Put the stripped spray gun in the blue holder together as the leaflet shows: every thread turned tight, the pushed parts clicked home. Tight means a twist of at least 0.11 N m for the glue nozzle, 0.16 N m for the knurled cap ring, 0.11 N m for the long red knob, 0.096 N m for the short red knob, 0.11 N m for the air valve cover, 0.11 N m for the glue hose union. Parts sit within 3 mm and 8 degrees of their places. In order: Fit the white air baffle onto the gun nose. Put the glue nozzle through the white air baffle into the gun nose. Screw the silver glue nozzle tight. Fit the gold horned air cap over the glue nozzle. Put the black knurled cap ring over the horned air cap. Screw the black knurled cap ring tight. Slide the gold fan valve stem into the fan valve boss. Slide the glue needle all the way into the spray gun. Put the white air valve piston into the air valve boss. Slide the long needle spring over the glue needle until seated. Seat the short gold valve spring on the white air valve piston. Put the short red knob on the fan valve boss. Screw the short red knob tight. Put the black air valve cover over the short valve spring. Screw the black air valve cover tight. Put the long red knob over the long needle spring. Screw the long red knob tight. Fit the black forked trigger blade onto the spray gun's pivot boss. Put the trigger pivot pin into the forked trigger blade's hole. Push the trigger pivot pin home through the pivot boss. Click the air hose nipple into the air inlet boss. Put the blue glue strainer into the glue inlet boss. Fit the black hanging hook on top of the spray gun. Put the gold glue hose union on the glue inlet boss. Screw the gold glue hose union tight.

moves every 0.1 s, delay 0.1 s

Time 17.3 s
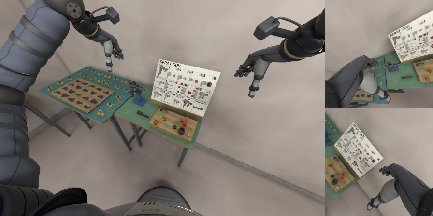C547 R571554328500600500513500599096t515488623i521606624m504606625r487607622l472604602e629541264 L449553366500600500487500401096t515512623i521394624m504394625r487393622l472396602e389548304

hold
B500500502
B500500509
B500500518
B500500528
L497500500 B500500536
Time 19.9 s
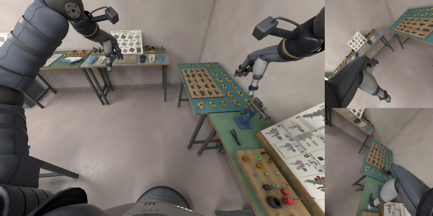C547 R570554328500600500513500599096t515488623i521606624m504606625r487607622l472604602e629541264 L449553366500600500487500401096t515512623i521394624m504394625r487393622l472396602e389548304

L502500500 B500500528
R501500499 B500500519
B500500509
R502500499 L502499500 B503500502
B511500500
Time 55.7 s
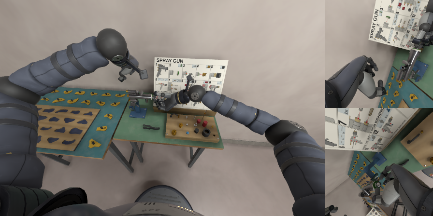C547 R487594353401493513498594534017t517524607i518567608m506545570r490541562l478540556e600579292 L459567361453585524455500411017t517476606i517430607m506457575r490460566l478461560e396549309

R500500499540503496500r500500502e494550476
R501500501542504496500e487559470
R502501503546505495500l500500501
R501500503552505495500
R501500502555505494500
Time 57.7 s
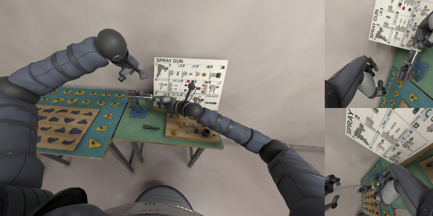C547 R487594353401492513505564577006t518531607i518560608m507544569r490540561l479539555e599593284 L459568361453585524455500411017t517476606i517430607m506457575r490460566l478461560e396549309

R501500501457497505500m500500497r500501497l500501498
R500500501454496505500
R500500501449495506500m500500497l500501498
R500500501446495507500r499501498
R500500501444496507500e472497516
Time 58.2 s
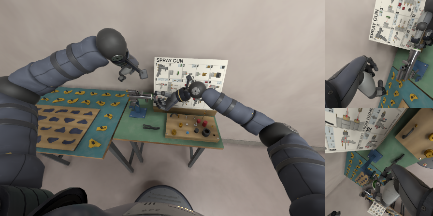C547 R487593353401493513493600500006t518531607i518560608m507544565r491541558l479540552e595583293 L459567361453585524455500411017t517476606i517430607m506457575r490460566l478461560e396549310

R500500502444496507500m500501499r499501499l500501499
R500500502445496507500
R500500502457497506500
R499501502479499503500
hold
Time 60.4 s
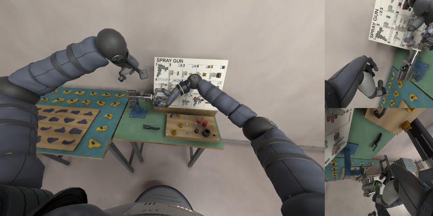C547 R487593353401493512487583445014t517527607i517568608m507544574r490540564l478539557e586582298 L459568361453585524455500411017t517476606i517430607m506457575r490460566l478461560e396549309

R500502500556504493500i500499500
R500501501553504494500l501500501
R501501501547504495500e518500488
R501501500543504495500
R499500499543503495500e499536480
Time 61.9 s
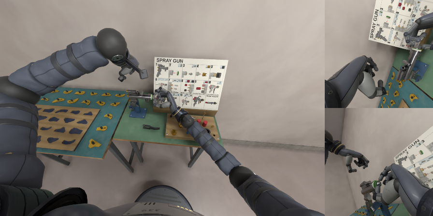C547 R487593354401493512513432572008t518531607i518562608m507544574r490540566l479539559e575622267 L459567361453585524455500411017t517476606i517430607m506457575r490460566l478461560e396549309

R500500500468497504500t500498499i500499499
R500501499450496506500t500503498i501497498m500500498r500501499l500500499
R500502499444496507500t501507498i501495497m500500497r500500497l500500497
R499502499444496506500t500507498i501494497m500500497 L499500500
R499501499444496506500t500507497i501492496m500500497r500500497l501500497
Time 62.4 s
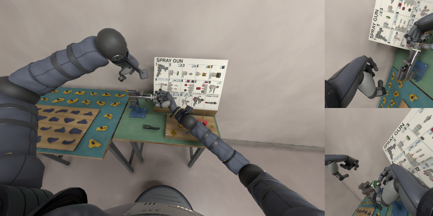C547 R487594354401492512513485598007t518530606i518560607m507544573r490540565l479539558e586616270 L459567361453585524455500411017t517476606i517430607m506457575r490460566l478461560e396549310

R499501499445496505500t500507497m500500497r500500497l501501498e527448536
R499500499448496505500m500500497l501501498
R499500500450496505500m500500497r500500497l500500498
R499500501450495505500e496474521
R499500501448495505500t499507496m500500497r500501497l500500498
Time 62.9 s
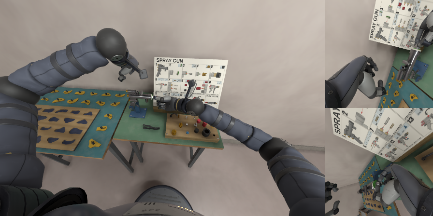C547 R487594353401492513501582557006t519531607i518560608m507544567r490540560l479540554e597590288 L459567361453585524455500411017t517476606i517430607m506457575r490460566l478461560e395549309

R499500501446495506500
R499500501445495507500m500500497l500501498
R499500502444496507500m500501498r499501499e475491518
R499500502444496507500t499505497i501494497r500501499
R499500502444496507500t500502499i500498499m500500501l500500501
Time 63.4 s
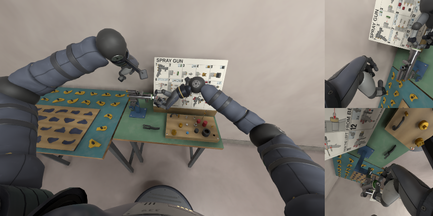C547 R487593352401493512489594468006t518531607i518560608m507544564r490541557l479540552e589586295 L459567361453585524455500411017t517476606i517430607m506457575r490460566l478461560e395549309

R499500502452496506500t501499500i500501500r500499501l500499501
R499502502492499501500t501497500i500502499r500499501 L501500500
R499503501533503497500t501495501i500503499e520499493
R499502500552505495500t500495501i499505500
R500501500557504494500t499496500i499505501m500499504r500500502l501500502 L500499499
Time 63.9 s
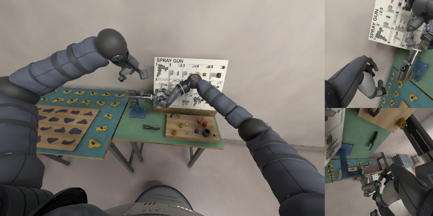C547 R487594352401493512487582444011t518527607i518563607m507544565r490540558l478540552e587585296 L459568361453585524455500411017t517476606i517430607m506457575r490460566l478461560e396549309

R500501502557504493500t499500499i499504500m500500506r500501504l500501504
R500502503556505494500i500502500m500500506r500501504l500500504
R500501502554505494500m500500505r500500503
R501500501552504494500l500500502
R500499501551503495500m500500502r500500502e503529479
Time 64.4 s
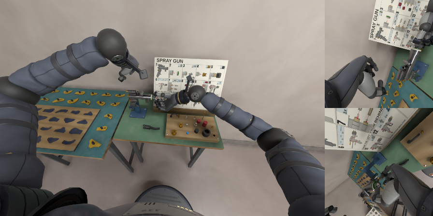C547 R487595353401493512498594535014t518526607i517567608m507544572r490541562l478540557e597588289 L459568361453585524455500411017t517476606i517430607m506457575r490460566l478461560e396549309

R500500502550504495500l500500502
R500500503551505495500r500500502
R501499503553505495500l501500501
R501500503555505495500r500499502l501500501
R501501502556505494500
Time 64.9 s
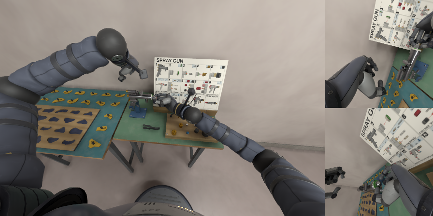C547 R487594354401493511509524597014t517526607i517567608m507544574r490541565l478540559e594607276 L459567361453585524455500411017t517476606i517430607m506457575r490460566l478461560e396549309

R501501502556506494500t500505500i500495500m500500501
R500501502556505494500
R500503501543504496500i500495500 L500500500
R500503501521502499500t500500499i501495500
R500501501493500502500t500497500i501495500
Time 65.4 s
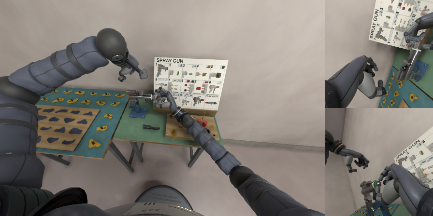C547 R487593354401494512513432572008t518530607i518563608m507544574r490540566l479540560e575621268 L459567361453585524455500411017t517476606i517430607m506457575r490460566l478461560e396549309

R500500500465498504500t500498499i500499499
R500501499449496506500t500503499i500498498m500500498r500500498l500500499
R500502499444496507500t501507498i501495497m500500497r500500497l500500497
R499502499444496506500t501507498i501494497m500500497
R499501499444496505500t500508497i501492497m500500497r500500497l501500497
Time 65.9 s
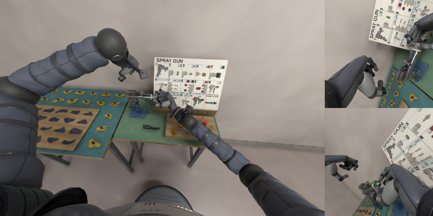C547 R487594354401492512512498599007t518531606i518561607m507544572r491540564l479540558e590612273 L459567361453585524455500411017t517476606i517430607m506457575r490460566l478461560e396549310

R499501500445496505500m500500497r500500497e526449536
R499501500448496505500m500500497l501501498 L499500500
R499500500449496505500m500500497r499500497l500500498
R499500501448495505500e497471522
R499500501447495506500m500500497r500501497l500500498
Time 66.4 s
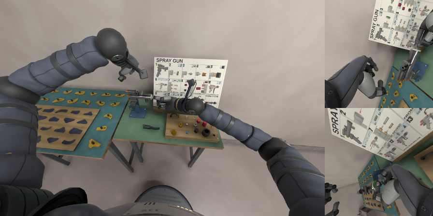C547 R487594353401492513502578563006t518531607i518560608m507544568r490540560l479540555e598592286 L459567361453585524455500411017t517476606i517430607m506457575r490460566l478461560e396549310

R499500501445495507500
R498500502444495507500t500508495m500500497r500501498l500501498
R498500502444495507500
R498500502445496506500
R498500503445496506500m500501499r500501499l500501499
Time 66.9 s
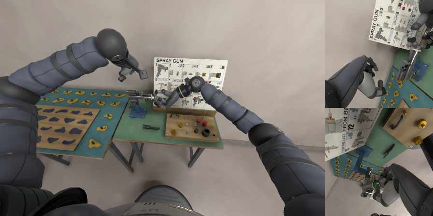C547 R487593353401493512489593464006t518531607i518560608m507544564r490541557l479541552e588586295 L459567361453585524455500411017t517476606i517430607m506457575r490460566l478461560e395549310

R498500503451497506500
R498501502472498504500
Rr499502499
hold
hold
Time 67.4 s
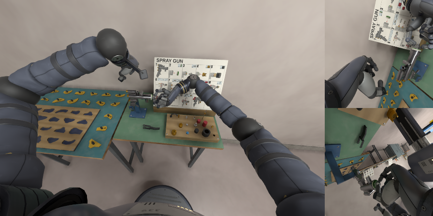C547 R487593353401493511487550414006t518531607i518560608m507545563r490542556l478542551e576586300 L459567361453585524455500411017t517476606i517430607m506457575r490460566l478461560e396549309

Rt500505497i501494497
R498502502500501500500t500501499i500499499r500499500
Rt500499500i500501500
Rt500497501i500503500
Rt500495502i499504500
R499501501t500494501i499506500m500500501r500500501l500500501
Rt500496499m500499505r501498503l500498504
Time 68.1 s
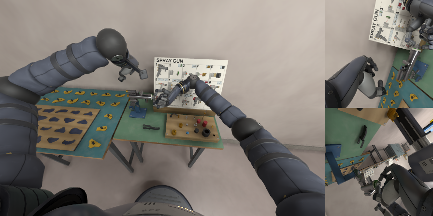C547 R487593353401493512487550414010t517529608i518563608m507545563r490542556l478542551e576586300 L459567361453585524455500411017t517476606i517430607m506457575r490460566l478461560e396549309

Rt500500498m500498507r500499506l500499503
R501500500507501500500m500499507l501498505
R500501500528502497500m499500506r500500503l500500503e520498494
R500502500547504494500i500500499r500500502l500500503
R501501499555504494500r500500502l500500502
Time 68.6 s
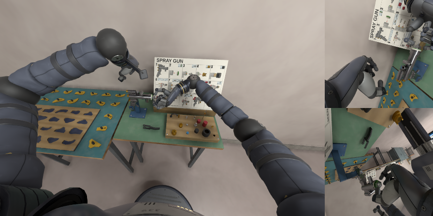C547 R487593353401493512486565425014t518526606i517568608m507543572r490541562l478540556e580586299 L459567361453585524455500411017t517476606i517430607m506457575r490460566l478461560e396549309

R501501499556504494500m500500501r500500502
R501501501556504493500r500500502
R500501501555505493500r500500502l501500501e524504484
R500501501554505494500
R501501501553504494500
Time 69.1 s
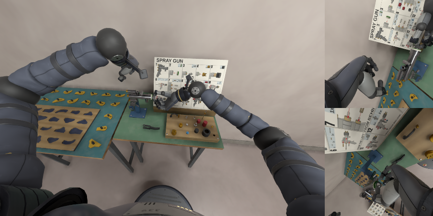C547 R487594353401493512496598520014t518527606i517568607m506543574r490541565l478540558e595588290 L459567361453585524455500411017t517476606i517430607m506457575r490460566l478461560e396549309

R500501501552504494500l500499501e499536475
R500500501551504495500
R501500502552505495500
R501500503555505494500 L500500500
R501501502556505494500
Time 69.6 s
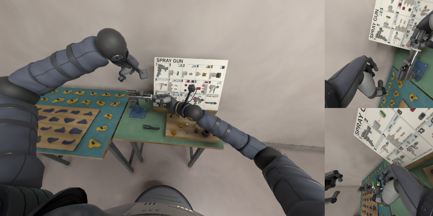C547 R487594354401493511508536593014t518527606i517568607m506543574r490541566l478539560e595605277 L459567361453585524455500411017t517476606i517430607m506457575r490460566l478461560e396549309

R500502502555505494500t500503500i500497500
R500502502555505495500t500505500i501495500
R500502502553505495500
R500503501534504497500t500502500i501495500
R500502501510501500500t499497500i500495500
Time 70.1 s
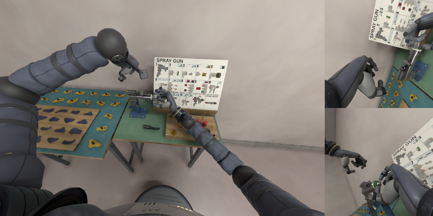C547 R487593354401494512513436576008t518530606i518564608m506543574r490541566l478539560e577621268 L459567361453585524455500411017t517476606i517430607m506457575r490460566l478461560e396549309

R501501501481499503500t500496500i500495500
R500501500457497505500t500500499i500499499
R499501499446496507500t501506498i501497497m500500498r500500498l501501498
R499501499443496507500t501510497i501493496m500500497r500500497l501500497
R500501499443496506500t501509497i501492496m500500497l501500497
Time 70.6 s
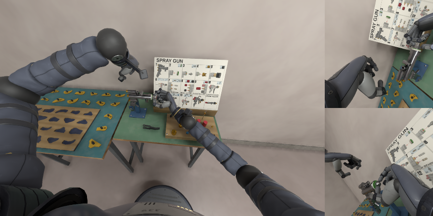C547 R487594355401492512514474596007t517530606i518560607m506543573r490541565l479539559e584618269 L459567361453585524455500411017t517476606i517430607m506457575r490460566l478461560e396549310

R500501500444495505500t501510496i502490496m500500497r500500497l501500497e530453534
R499501500446495505500m500500497r500500497e523449536
R499500500447496505500t500511495m500500497l500500498
R499500501447496505500m500500497r500500497l500500498
R499500501447495505500
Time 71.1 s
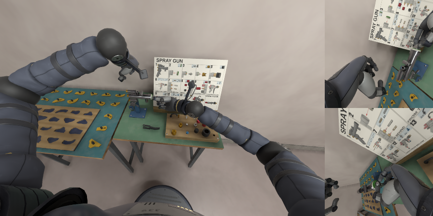C547 R487594353401492513503571570006t519530607i519560608m506543568r490540561l479539555e597596284 L459567361453585524455500411017t517476606i517430607m506457575r490460566l478461560e395549310

R499499502446495506500m500500497r500501497l500501498
R499499502445496507500
R499500503444496507500
R499500503444495507500t500510495m500501498l500501499
R498500503444495507500t500505498i500496498m500501500
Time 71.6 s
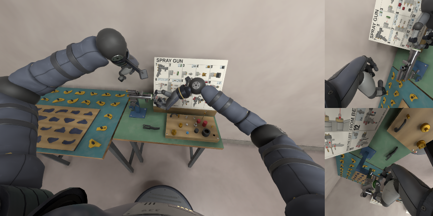C547 R487593353401493513490596475006t517531608i519560608m506543565r490541557l479540553e590587294 L459567361453585524455500411017t517476606i517430607m506457575r490460566l478461560e396549310

R499500503446496506500t501500500i500500499m500500501l500500501
R499501503478499503500t501498500i500502500l500499501
R498502502523502498500t501496501i500503500e514498496
R499503501549504495500t501495501i500504500
R500501500556504494500t500495500i499506500m500500503r500500502l500500502
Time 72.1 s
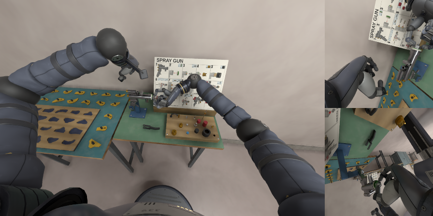C547 R487593353401493512487572432009t517529608i518562608m506544565r490541557l478540553e582585298 L459567361453585524455500411017t517476606i517430607m506457575r490460566l478461560e396549309

R501501501556505494500t500498499m500500506r500501504l501498503
R500501502556505494500t500501499m500500506r500499505l501498503
R500501502555505494500t500502499m500500505l501499503
R501501502554504494500m500500504r499500502
R500500501553504494500r500500502
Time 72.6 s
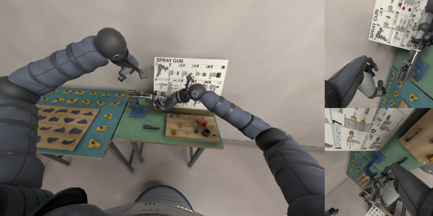C547 R487594353401493512497595530015t518526607i517568608m506543572r491540562l479538556e596589289 L459567361453585524455500411017t517476606i517430607m506457575r490460566l478461560e396549309

R500499502552504494500r500500502l500500502e495539474
R500500503552505495500r500500502
R501500503554505495500r500500502
R501500502556505494500l500501501
R501501503556505494500
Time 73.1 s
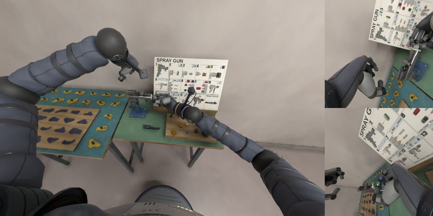C547 R487594354401493511509526596014t518527607i517568608m506543574r490541565l479538559e593607276 L459567361453585524455500411017t517476606i517430607m506457575r490460566l478461560e396549309

R501502503556505495500t500505500i500495500
R500501502556505495500
R500502501545505496500i501494500
R500503501523503498500t500498500i501494500
R500502501496500501500i501494500
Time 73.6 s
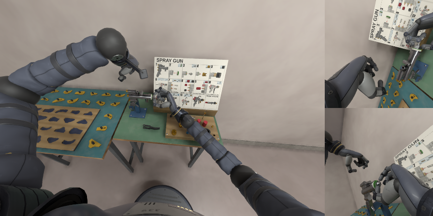C547 R487593354401493512513432572008t518531607i518563608m506543574r490541566l479539560e576621268 L459567361453585524455500411017t517476606i517430607m506457575r490460566l478461560e396549309

R500500501468498504500t500498499i500499499
R500501500450496506500t500503498i500497497m500500499r500500499l500500499
R500502499444496507500t500508497i501494496m500500497r500500497l501500497
R499502499444496506500
R499501499444496505500i501494497m500500497r500500497l501500497e532457531
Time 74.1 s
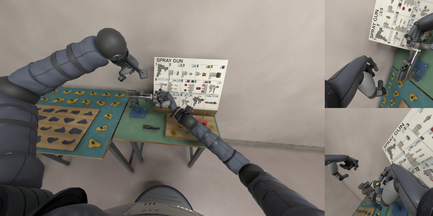C547 R487594354401492512513485598007t517530606i518560607m506543573r490541565l479539558e586616270 L459567361453585524455500411017t517476606i517430607m506457575r490460566l478461560e396549310

R499500500444496505500i501493497m500500497r500500497l500500498
R499500500446496505500t501507496m500500497l500500498
R499500501447495505500i502492496m500500497r500500497l500500498
R499500501447495506500t501508495m500500497l500501498
R499500502446496506500i501491496m500500497r500501497l501501498
